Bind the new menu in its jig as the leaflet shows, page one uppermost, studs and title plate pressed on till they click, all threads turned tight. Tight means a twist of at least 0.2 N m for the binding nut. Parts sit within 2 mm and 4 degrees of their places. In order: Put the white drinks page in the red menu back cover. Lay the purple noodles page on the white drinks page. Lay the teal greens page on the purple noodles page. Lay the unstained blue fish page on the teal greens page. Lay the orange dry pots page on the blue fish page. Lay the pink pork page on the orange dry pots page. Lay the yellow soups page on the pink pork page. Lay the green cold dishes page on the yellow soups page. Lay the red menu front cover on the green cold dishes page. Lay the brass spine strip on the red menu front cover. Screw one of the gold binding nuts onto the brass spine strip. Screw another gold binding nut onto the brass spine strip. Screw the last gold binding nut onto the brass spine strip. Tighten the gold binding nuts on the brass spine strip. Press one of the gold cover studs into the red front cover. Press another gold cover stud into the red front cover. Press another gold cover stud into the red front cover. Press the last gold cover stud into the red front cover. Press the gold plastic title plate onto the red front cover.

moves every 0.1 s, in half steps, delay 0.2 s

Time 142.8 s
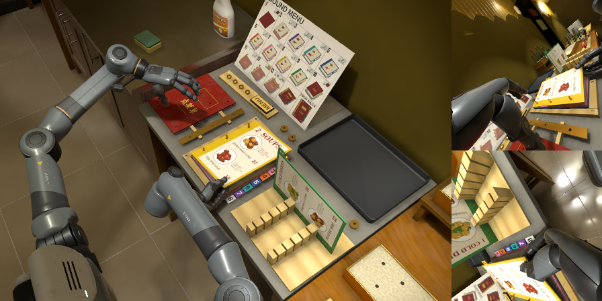C553 R499749405566503575519596480000t517540623i524553624m506552624r487551620e509710308 L464729472546588491414547518096t517513622i529394623m506393625r482393621e374717414

R500500500480506514500
R500502500482504513500
R501502501486504509500
R500502500489504506500
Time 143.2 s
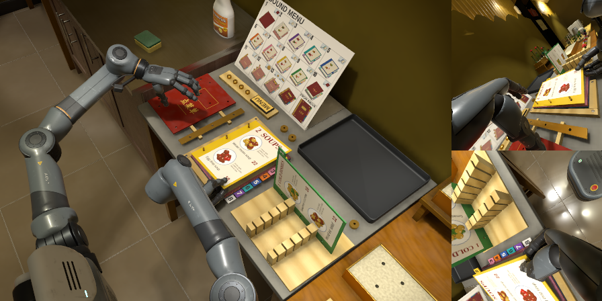C553 R499750406568518571510594467000t517540623i524554624m506552624r487551620e506710310 L464729472547588491414547518096t517513622i529394623m506393625r482393621e374717414

R500500500t506535480i498477488m500488493
R500500500499500501500
hold
hold
